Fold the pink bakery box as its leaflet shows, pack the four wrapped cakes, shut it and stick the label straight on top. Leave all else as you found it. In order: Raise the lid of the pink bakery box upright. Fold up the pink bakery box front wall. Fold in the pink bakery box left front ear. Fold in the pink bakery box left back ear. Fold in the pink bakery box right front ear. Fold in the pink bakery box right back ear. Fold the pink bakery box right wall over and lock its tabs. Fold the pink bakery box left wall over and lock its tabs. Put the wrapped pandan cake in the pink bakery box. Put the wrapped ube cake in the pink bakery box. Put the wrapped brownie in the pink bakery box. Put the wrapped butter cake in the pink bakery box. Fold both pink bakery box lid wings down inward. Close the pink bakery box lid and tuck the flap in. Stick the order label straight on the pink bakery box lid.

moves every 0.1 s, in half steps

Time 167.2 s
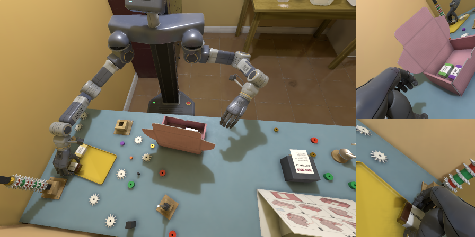C560 R344713299498599490479490403051t515513625i521579625m504580625r487580622l472581609e354681406 L548681350480595476563531571061t515492624i521415626m504415625r487415622l472412609e582673448

Rt500504500i500495500m500495500r500495500l500494500
Rt500504500i500495500m500495500r500495500l500494500
Rt500504500i500495500m500495500r500495500l500494500
Rt500505500i500495500m500495500r500494500l500494500
Rt500500499i500499500m500495500r500494500l501494500
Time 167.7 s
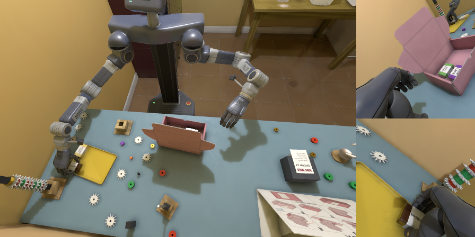C560 R344712299498599490479490403042t515516625i521573626m504573626r487573622l472571609e354681406 L548681350480595476563531571061t515492624i521415626m504415625r487415622l472412609e582673448

Rt500504499i500499499m500500499r500499500l501498500
Rt500509498i500497499m500500499r500499499
Rt500510499r500499499l500501500
Ri500496500m500499500r500499500
Rm500498500
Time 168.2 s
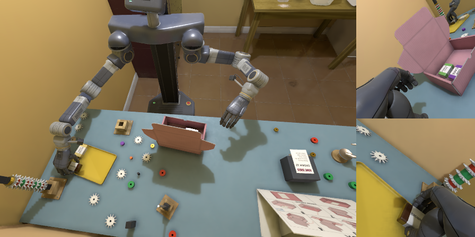C560 R344713299498599490479490403040t516518624i521573625m504573625r487573622l473570609e354681406 L548681350480595476563531571061t515492624i521415626m504415625r487415622l472412609e582673448

Rt499506500
Rr500498499
Rt499506499
hold
hold
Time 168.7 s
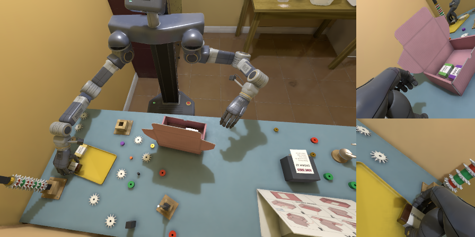C560 R344713299498599490479490403039t515518624i521572625m504573625r487572621l473570609e354681406 L548681350480595476563531571061t515492624i521415626m504415625r487415622l472412609e582673448

R498498503
hold
hold
hold
R502474504
R503450507
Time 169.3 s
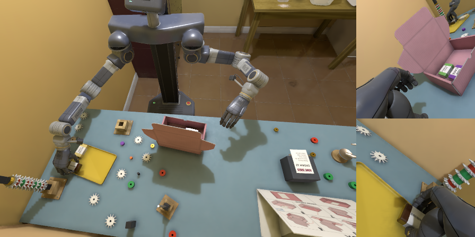C560 R344711299498599490479490403039t515518624i521572625m504572625r487572621l473570609e354680406 L548681350480595477563531571061t515492624i521415626m504415625r487415622l472412609e582673448

R503444509
R511448517
R528450541e478496522
R548450568e470510538
R570454593e472524546
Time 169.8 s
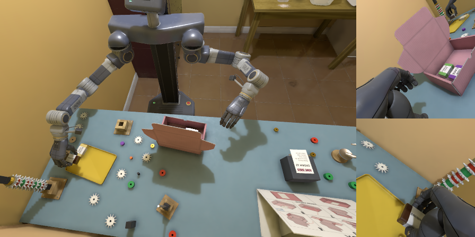C560 R350696308498599489479489403039t515518624i521572625m504572625r487572621l473570609e349678411 L548681350480595477563531571061t515492624i521415626m504415625r487415622l472412609e582673448

R585458607e477528545
R593464606e485520533
R599472597503502499500e493512517
R599482583e503506499
R599488568e510502485
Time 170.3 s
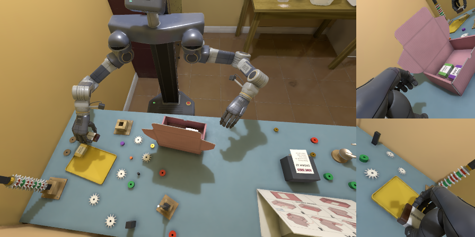C560 R376687334497599489478489403039t515518624i521572625m504572625r487572621l473570609e345684418 L548681350479595476563531571061t515492624i521415626m504415625r487415622l472412609e582673448

R604490560e520498470
R610490559e528492458
R615490558e529476450
R617490555e522442445
R620492551r501500500e523408441
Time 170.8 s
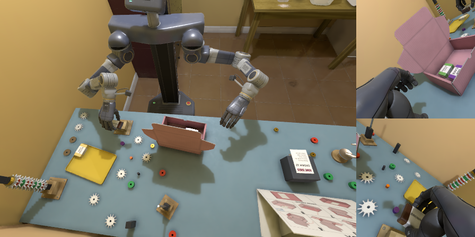C560 R406685350497599490478489403039t515518624i521572625m504572625r487572621l473570609e351677407 L548681350480595477563531571061t515492624i521415626m504415625r487415622l472412609e582673448

R616494549e533390440
R615494543e552384441 Le499502497
R614496535e570384446
R611498524e584398453
R610500511e599408463
